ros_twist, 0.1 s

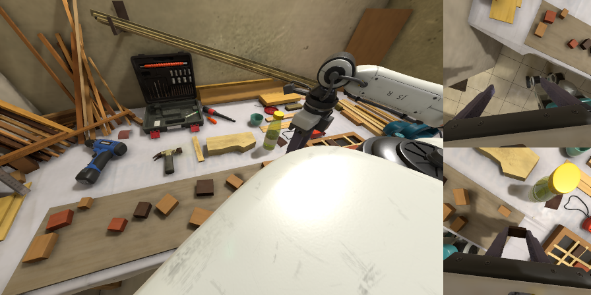R 179 -472 95, 0 1 -100, -14 -99 -1, 49. L 330 330 225, 0 0 -100, 0 -100 0, 128. Base. Camera 125 -59 463, 48 -51 -71, -73 -68 0

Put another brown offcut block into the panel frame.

right_twist: {linear: {x: -0.132, y: -0.201, z: -0.002}, angular: {x: 0.02, y: 0.01, z: -0.54}}
right_gripper: {position: 0.039}
left_twist: {linear: {x: 0.000, y: 0.000, z: 0.000}, angular: {x: 0.00, y: 0.00, z: 0.00}}
left_gripper: {position: 0.128}
cmd_vel: {linear: {x: 0.000, y: 0.000}, angular: {z: 0.00}}
